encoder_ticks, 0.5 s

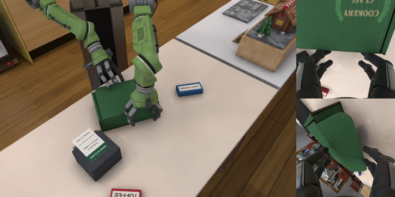R joints -37 -42 33 92 153 39 47, 419 2 895, 71 33 -62, -70 32 -64, 86, tips 19 -51 146, 18 51 146, -18 54 146, -18 -51 147. L joints -11 37 9 39 154 100 74, 621 70 879, 1 -8 -100, -8 99 -8, 73, tips 18 45 147, 18 -44 147, -18 -44 147, -18 44 147. Torso joints 834. Base. Camera 1140 -45 1570, -65 17 -74, 26 96 -1
1632,1573,2426,3096,3788,2495,2584,86,19,-51,146,18,51,146,-18,54,146,-18,-51,147,1921,2468,2149,2494,3796,3190,2895,73,18,45,147,18,-44,147,-18,-44,147,-18,44,147,834,0,0,2048

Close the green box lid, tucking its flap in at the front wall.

1640,1590,2426,3091,3778,2503,2620,86,19,-51,146,18,51,146,-18,47,147,-18,-51,147,1922,2460,2150,2499,3800,3189,2899,71,18,42,146,18,-44,147,-18,-44,147,-18,44,147,833,0,0,2048
